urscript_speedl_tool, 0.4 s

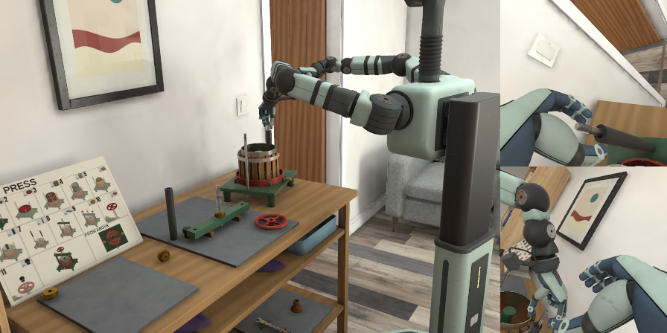R 177 249 1859, -45 74 -49, -82 -56 -10, 60, tips 12 3 105, 17 75 105, 4 75 106, -10 76 102. L 57 390 1802, -3 100 1, 34 2 -94, 38, tips 12 -14 105, 20 -65 106, 6 -65 105, -8 -34 55. Base. Camera 643, -1 30 95, 100 5 0

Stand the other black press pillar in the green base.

speedl(in_tool([0.001, -0.002, -0.002, 0.00, 0.00, 0.00]), a=5) # right
rq_move(66) # right
set_thumb([0.000, 0.000, 0.000]) # right
set_index([0.000, 0.000, 0.000]) # right
set_middle([0.000, 0.000, 0.000]) # right
set_ring([0.000, 0.000, 0.000]) # right
speedl(in_tool([-0.138, 0.092, -0.147, 0.00, 0.00, -0.32]), a=5) # left
rq_move(135) # left
set_thumb([0.000, 0.000, 0.000]) # left
set_index([0.000, 0.000, 0.000]) # left
set_middle([0.000, 0.000, 0.000]) # left
set_ring([0.000, 0.000, 0.000]) # left
set_base([0.000, 0.000, 0.000])
